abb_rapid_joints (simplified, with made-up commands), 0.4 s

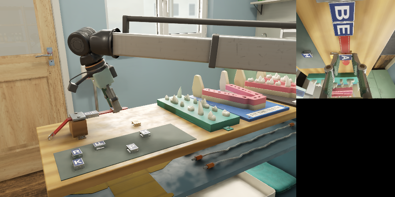R joints 45 95 211 241 -14 -109 -47, 618 -636 67, -34 1 -94, -2 -100 0, 29. Torso joints 592. Base. Camera 870 63 306, -46 -84 -28, -87 49 -4
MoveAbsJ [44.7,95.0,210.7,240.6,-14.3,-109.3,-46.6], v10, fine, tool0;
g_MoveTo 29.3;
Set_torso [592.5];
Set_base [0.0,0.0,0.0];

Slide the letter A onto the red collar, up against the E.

MoveAbsJ [42.8,94.8,226.8,256.3,-13.7,-109.6,-44.7], v200, fine, tool0;
g_MoveTo 0.3;
